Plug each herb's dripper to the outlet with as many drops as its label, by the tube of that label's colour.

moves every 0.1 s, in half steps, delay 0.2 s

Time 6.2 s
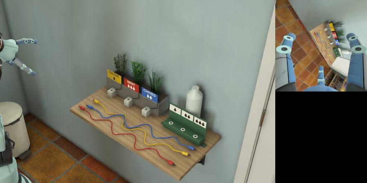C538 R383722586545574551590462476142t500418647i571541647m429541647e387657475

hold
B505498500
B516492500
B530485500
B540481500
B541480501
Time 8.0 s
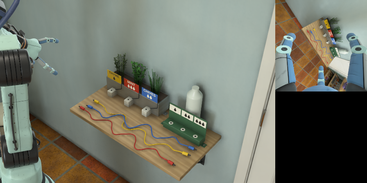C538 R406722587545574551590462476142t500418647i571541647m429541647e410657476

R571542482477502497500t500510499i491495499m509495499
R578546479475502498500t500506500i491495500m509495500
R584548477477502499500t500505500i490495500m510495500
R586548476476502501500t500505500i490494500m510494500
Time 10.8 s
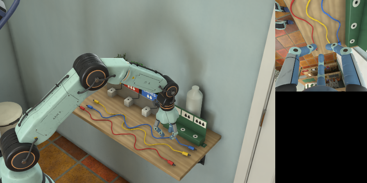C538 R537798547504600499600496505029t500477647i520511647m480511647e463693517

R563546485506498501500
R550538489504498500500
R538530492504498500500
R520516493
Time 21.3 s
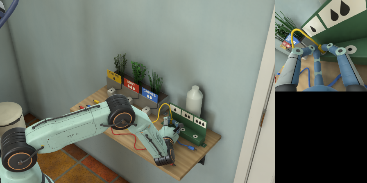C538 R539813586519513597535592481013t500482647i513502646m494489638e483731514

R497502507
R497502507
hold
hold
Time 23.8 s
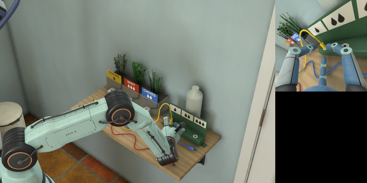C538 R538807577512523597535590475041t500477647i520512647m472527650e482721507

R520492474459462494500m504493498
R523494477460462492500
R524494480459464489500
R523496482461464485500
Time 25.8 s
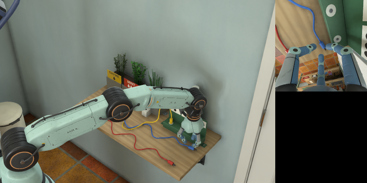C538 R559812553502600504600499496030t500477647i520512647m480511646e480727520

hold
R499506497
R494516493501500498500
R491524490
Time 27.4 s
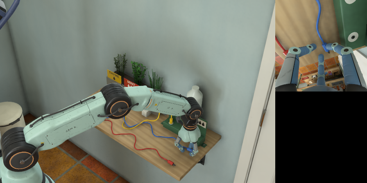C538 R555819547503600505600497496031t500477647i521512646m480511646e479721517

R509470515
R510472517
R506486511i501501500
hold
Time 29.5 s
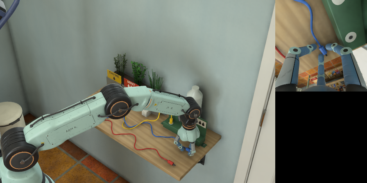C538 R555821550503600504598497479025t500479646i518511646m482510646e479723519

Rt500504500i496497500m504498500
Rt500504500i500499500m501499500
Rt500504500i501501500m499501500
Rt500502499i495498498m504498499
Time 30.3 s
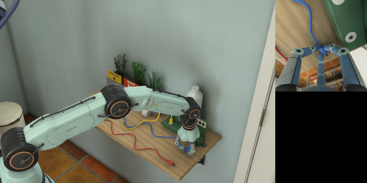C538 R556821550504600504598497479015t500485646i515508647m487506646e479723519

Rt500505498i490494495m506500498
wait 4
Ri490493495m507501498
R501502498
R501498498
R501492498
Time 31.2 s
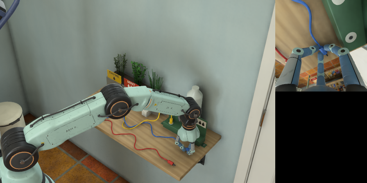C538 R556821550504600504598497479014t500485645i515508647m488506645e479723519

R498486499
R498478499
R497470497t500503498i491493495m504502498
R497466497t500502499i493494496m502503499
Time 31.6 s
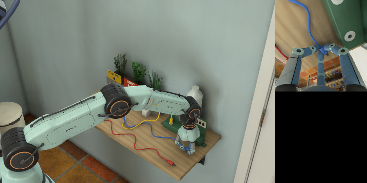C538 R555819549504600504598497479014t500485645i515508647m488506645e478721519

R497462497
R497470497t500503499i491497496m504497498
R499484497
hold
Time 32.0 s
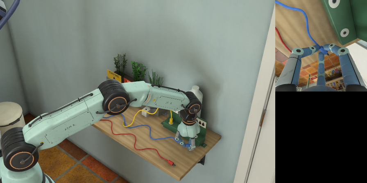C538 R555813549504600504598497479015t500485645i516507647m488508645e477717518

hold
R497490512500514500500t500504499i491495496m506498498
R492478523502528501500t500505498i489494495m507498497
R492476525506538507500
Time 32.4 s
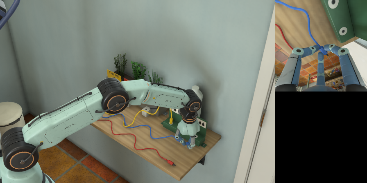C538 R555810548504600504598497479014t500485645i515508647m488506645e476716518

R493480521512544514500t500506498m507498497
R497484518522542520500
R497486516531540524500
R496488516536536524500t500506497i488493494m508497497
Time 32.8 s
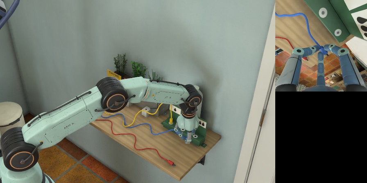C538 R553805554499600510587506451013t500486646i515509647m489505645e477717518

R496490516539534521500t500507497i486492493m509496496
R493494517542536520500t500508496i485491492m510496495
R494494515544536519500t500509495i484490491m511496494
R494496515546534515500t500509496
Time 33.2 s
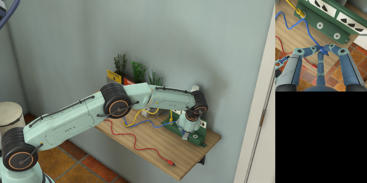C538 R552803558490594534570531436012t500487646i515509647m489504645e479718513

R492498518545534511500m510497495
R490500519544534508500
R490502519545536506500
R491504520547534503500
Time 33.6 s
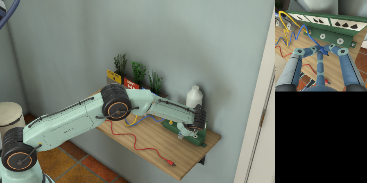C538 R551802563493576564548559435010t500487645i514509647m490502644e479714506

R493506521548532499500
R494508524551524498500
R496510524554514497500
R501512522552508496500
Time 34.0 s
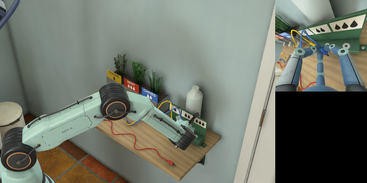C538 R549802568511550586531580449010t500488646i514509647m491502644e479711504

R504512521546504494500
R508514523535500495500
R511514524523500497500
R508510517513500499500
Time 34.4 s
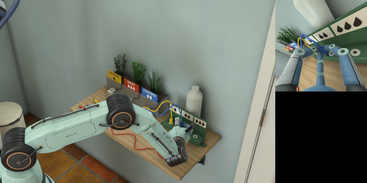C538 R549803573519516597532592479010t500488645i514509647m491502644e484725504

Rt500505497i488492494m506500498
hold
hold
Rt500505498
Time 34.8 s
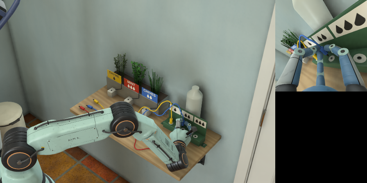C538 R551805576519505598533594489010t500488645i514510647m491502644e485734506

R501502498501500498500
R502506496499500497500
R503510493
R504510491496500498500
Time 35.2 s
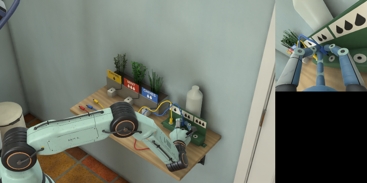C538 R551805576519504598533594489010t500487646i515510647m491502644e485734506

R501512494
R499510502
R499510506
R499508506
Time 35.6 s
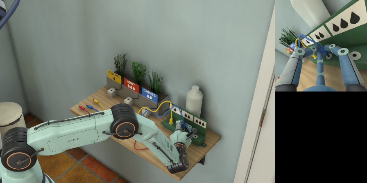C538 R552807575519506598535593487010t500487646i515510647m491502644e486735505

R498506504
R499506502
R499510502
R500512500t500508496i485491493m508500497
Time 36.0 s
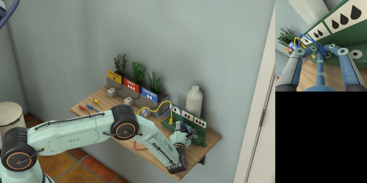C538 R551809575519506598535593487010t500487646i515509647m491501644e486737506

R500512500t500510495i484491492m509499496
Ri483492491
Rm509500496
Rt500512494
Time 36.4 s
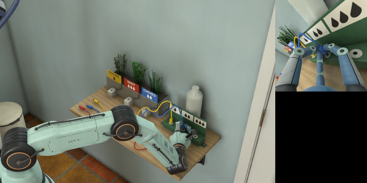C538 R551810576519506598535593488010t500485647i515506647m492499643e486738506

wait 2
R500510500
R500512500
R500514500
R500514500
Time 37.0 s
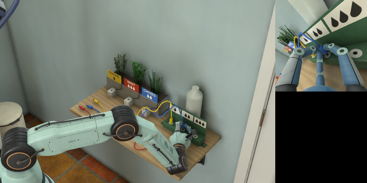C538 R551810576519506598535593488010t500485647i515506647m492499643e486738506

hold
hold
R501516498
R502522496t500523487i470487480m520495486
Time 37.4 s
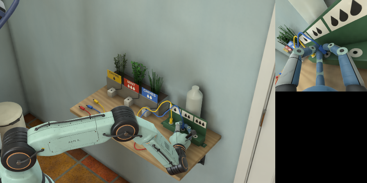C538 R551811576519505598535593488011t500484647i516505647m492498643e486739506

R502524496497500501500t500536475i457480461m533488469
R501524498t500542466i453478448m538485457
R503528499
R502532501m537490460
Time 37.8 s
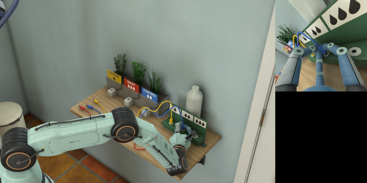C538 R551811575519505598536593488011t500483647i515503646m493494641e486740506

R499536502
R499538502
hold
R499532502
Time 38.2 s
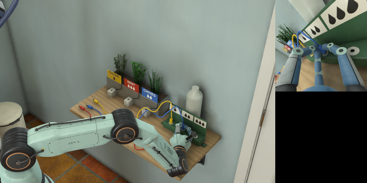C538 R552812575519504598537592489013t500482647i515502645m494490640e487742505

R498520504
R498512504
R498506504
R498502506
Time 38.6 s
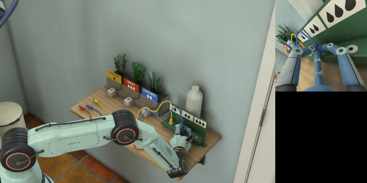C538 R552813575519505598536593489013t500482646i514502645m494490640e486742505

R498502506
hold
hold
hold
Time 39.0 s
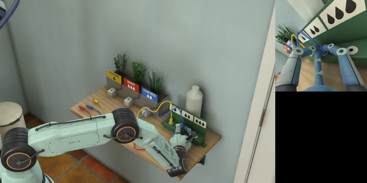C538 R552812575520506598536593487010t500485646i513505645m494491640e486740505

Rt500536473i458477457m533490466
Rt500521487i474486480m519497485
Rt500500498i498500497m496510502
Rt500492501i508505501m484516506
Rt500491501i508506501m484515507
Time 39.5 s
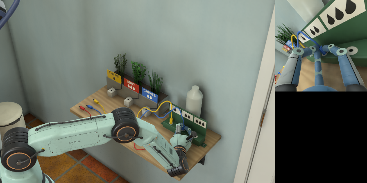C538 R552812575520506598536592487010t500485646i512506646m494491640e486740505

Rt500492502i507507502m485513506
Rt500497501i504504501m487515506
Rt500501500i501501500m487517506
Ri499499500m487518506
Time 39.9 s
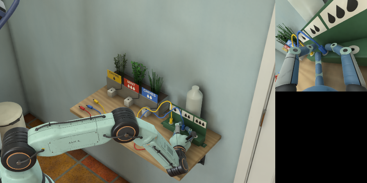C538 R551812575519506598535593487027t500476647i521512646m484498642e486740505

R500506504m487520506
R501504503m487521506
R503502499m488523506
R502498490m488523506
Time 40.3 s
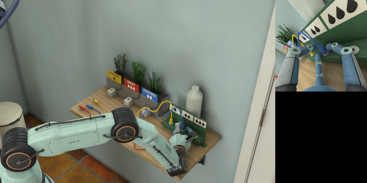C538 R551812575519506598535593487028t500477647i521512647m481500643e486740505

R500494480m490523505
R496490468496500500500m493522503
R489486454487500501500m496522502
R487480453473500502500m502511500
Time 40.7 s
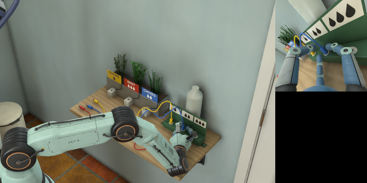C538 R551810573519506598535593487032t500477646i520512647m475510647e486737504

R489478460462498503500m507490498
R490484467452492506500m509485498
R491488470448486504500m506486498
R492490473451478503500
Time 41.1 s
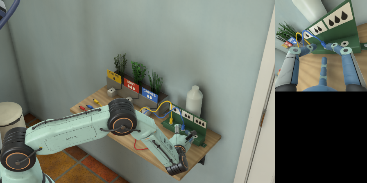C538 R549807563518524595533590471039t500477646i520512647m474526649e484723499

R492490473454474502500m502496499
R493492475455470498500
R492494477456470496500
R490496476455470494500
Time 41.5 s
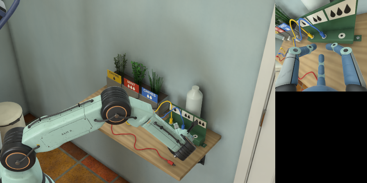C538 R546805557504557582537576446031t500477646i520512647m479513647e480711499

R490496478456468492500
R490496478456468490500
R490500478458470486500
R489500476459470485500
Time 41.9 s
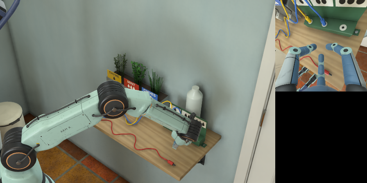C538 R544804551491580559554554435030t500477646i520512647m480512647e477707503

R488502477460470483500
R488504477461468479500
R487506479462468477500
R484508476467466480500
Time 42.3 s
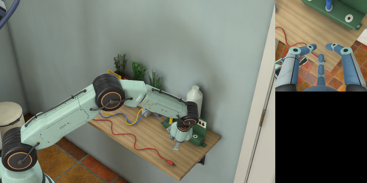C538 R541805545492596526575523438030t500477646i520512647m480512647e472701510

R484510471477460482500
R484514467486458487500
R484518467493460495500
R486520466498468499500
